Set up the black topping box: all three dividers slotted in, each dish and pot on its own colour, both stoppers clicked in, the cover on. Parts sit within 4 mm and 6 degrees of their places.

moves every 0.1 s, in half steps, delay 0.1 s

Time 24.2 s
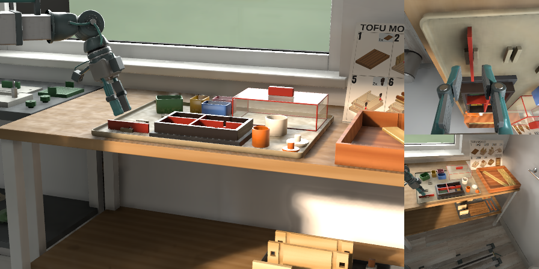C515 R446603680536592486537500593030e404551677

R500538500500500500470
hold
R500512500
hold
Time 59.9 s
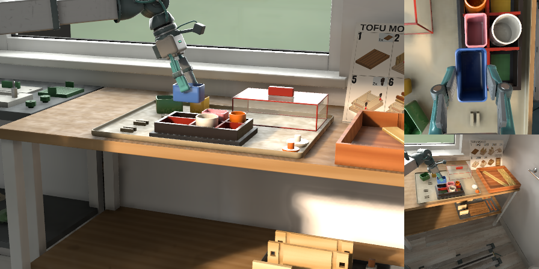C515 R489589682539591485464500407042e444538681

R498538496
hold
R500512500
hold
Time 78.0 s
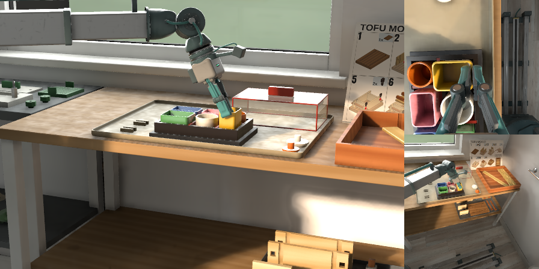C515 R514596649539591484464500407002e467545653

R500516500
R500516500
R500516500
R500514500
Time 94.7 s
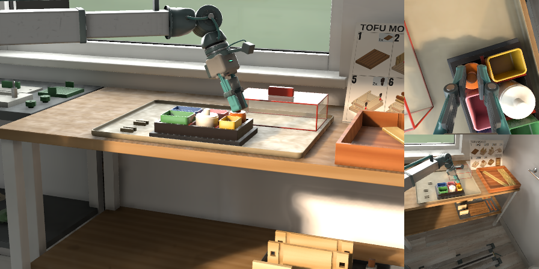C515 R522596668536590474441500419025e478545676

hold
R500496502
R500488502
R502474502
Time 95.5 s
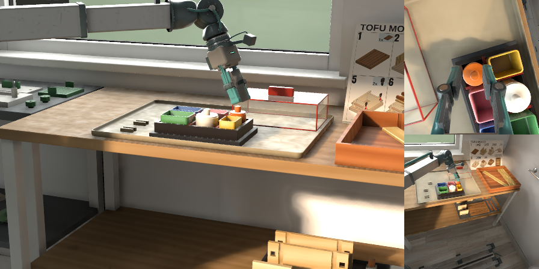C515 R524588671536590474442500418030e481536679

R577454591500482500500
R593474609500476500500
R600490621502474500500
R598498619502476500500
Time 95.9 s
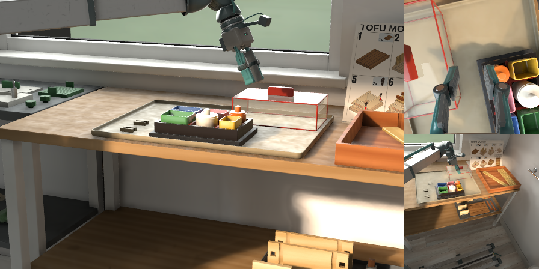C515 R539580688538590479453500412037e493531691

R587504602500478500500
R568508582500482500500
R548516556
R527520533502492498500
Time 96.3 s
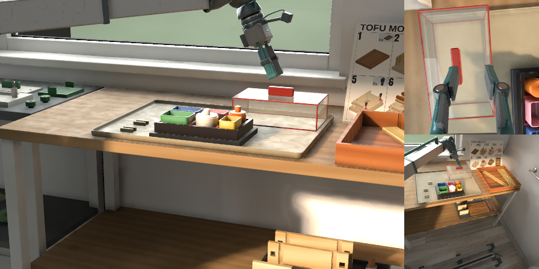C515 R550581701540590483462499408037e505531703

R514518517
hold
R502504502500500500500
hold
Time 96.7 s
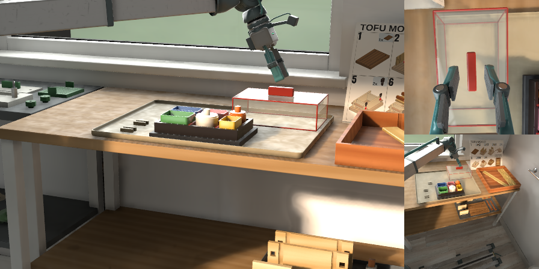C515 R553583704541590485464500407037e506534704

R500500500
hold
R500504500
R500512500
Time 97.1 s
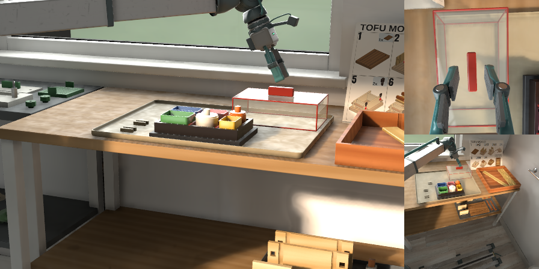C515 R553584704541590484464500407037e507534704

R500524500
R500540500
R500544500
R500542500
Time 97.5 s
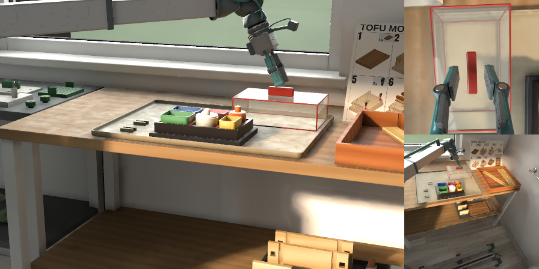C515 R553589704541590484464500407037e507538704

R500530500500500500462
hold
hold
hold
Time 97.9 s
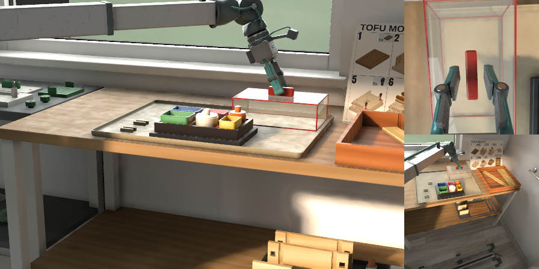C515 R553592704541590484464500407026e507542704

hold
hold
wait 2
R500494500
R500486500
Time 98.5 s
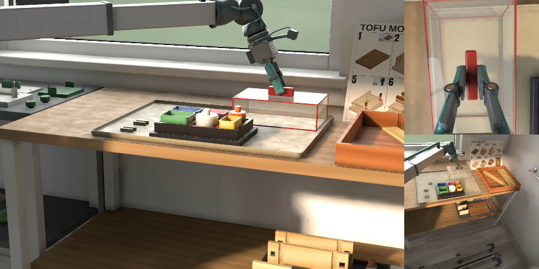C515 R553592704541590484464500407015e506542704

R494464497
R485438491
R468416479
R448404465
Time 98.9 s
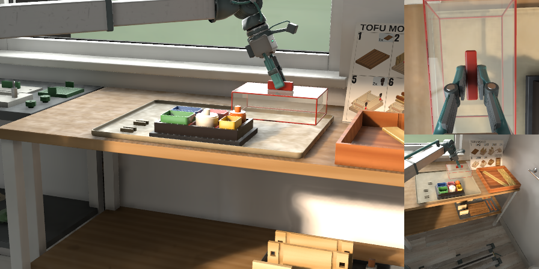C515 R551585703540590484464500407015e505535703

R425400449
R403404433
R386420421
R375444414
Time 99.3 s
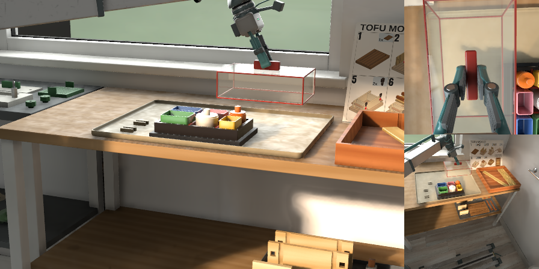C515 R537570694541590484464500407015e491522694

R371466412
R369484413
R375492416
R383496419
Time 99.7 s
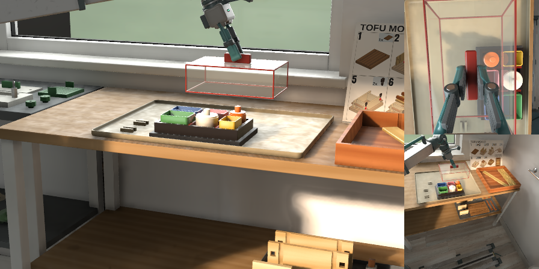C515 R516566680541590484464500407015e470518681

R399502432
R418510446
R442524464
R466540477
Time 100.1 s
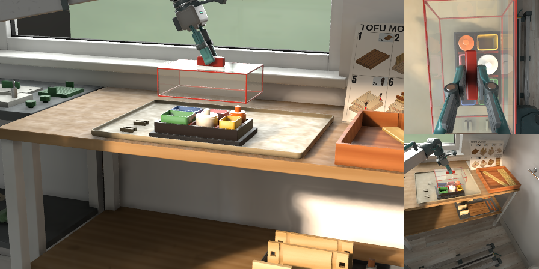C515 R502567670541590484464500407015e455520672

R483554488
R493562495
R498556498
R498546500
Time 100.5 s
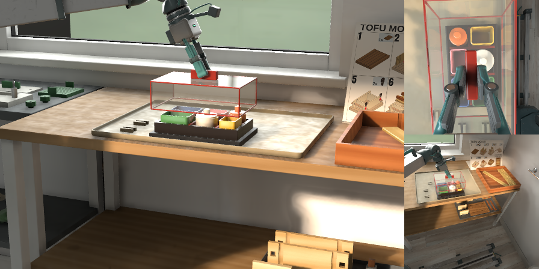C515 R500577668541590484464500407015e453528670

R500528500
hold
hold
hold
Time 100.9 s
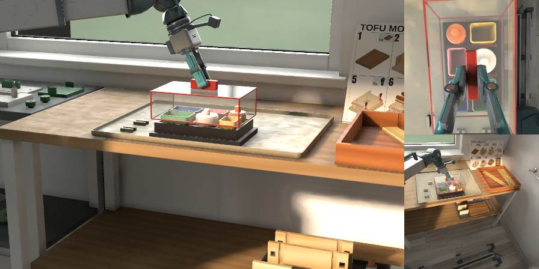C515 R500581668541590484464500407015e453532670

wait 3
R498496500
hold
hold
R498498500
R498500500
R498504500
R498508502
R500510502
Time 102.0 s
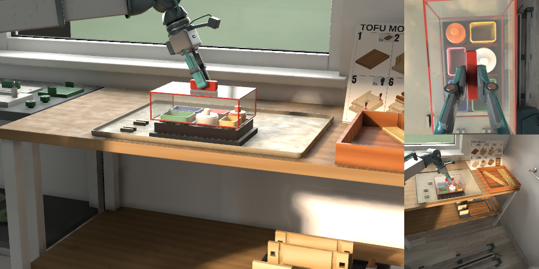C515 R500582669541590484464500407015e453532670

R500512500
R500512500
R500512500
R498512500
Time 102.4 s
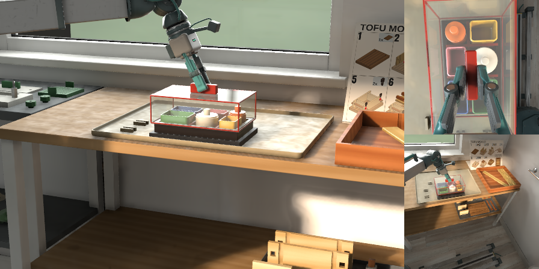C515 R500584669541590484464500407015e453534670

R498512500
R498514500
R500514500
R500514500
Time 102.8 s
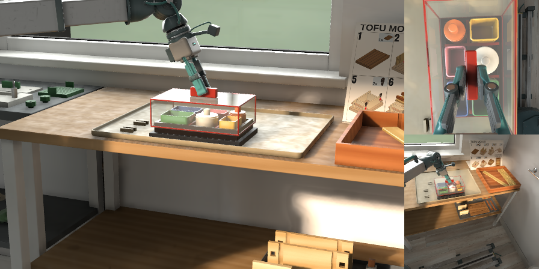C515 R500586669541590484464500407015e453536670

R500512500
R498512500
R498510500
R498508500
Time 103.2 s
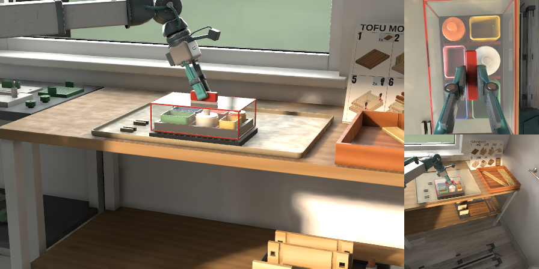C515 R500589669541590484464500407015e453539670

hold
R500502500
hold
hold
R500498500
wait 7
R500500500500500500518
hold
hold
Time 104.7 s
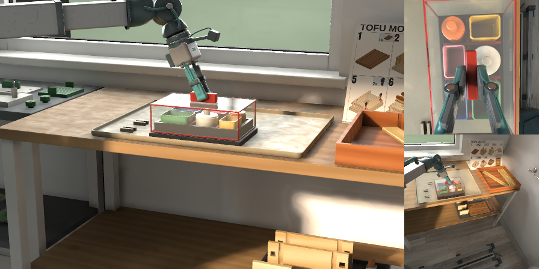C515 R500589669541590484464500407017e453539670

hold
hold
hold
R500498500
R500492500
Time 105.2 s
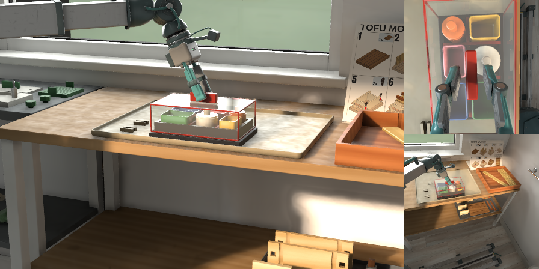C515 R500589669541590484464500407034e453539670

R500482500
R500462500
R498444498
R490434497
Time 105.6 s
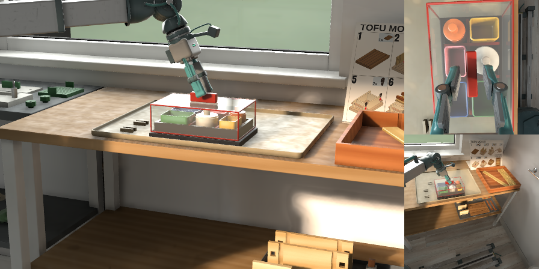C515 R500582669541590484464500407034e453534670

R477434494500500500540
R455436490500500500540
R432436485500500500540
R405428479500500500540
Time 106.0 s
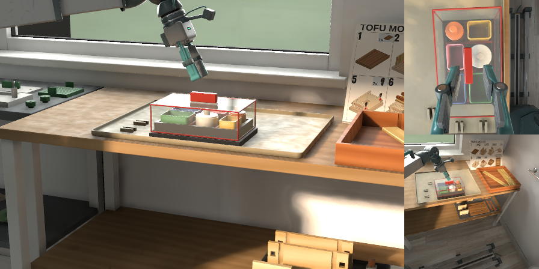C515 R494573667541590484464500407034e447525669

R391424475500500500540
R391426475500500500540
R403434477500500500540
R426452483500500500540
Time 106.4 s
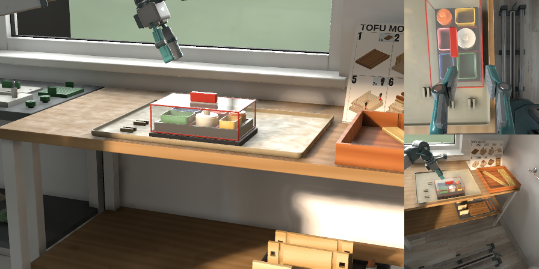C515 R477561663541590485464500407053e430516665

R451466489500500500540
R473482495500500500530
hold
hold
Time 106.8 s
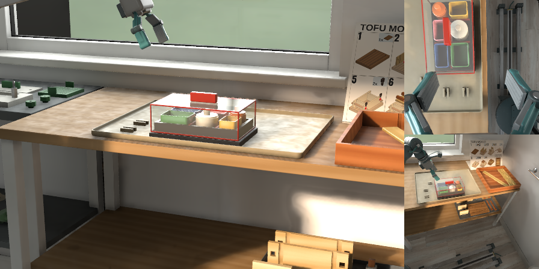C515 R470557662541590485464501407096e424512664

hold
hold
hold
hold
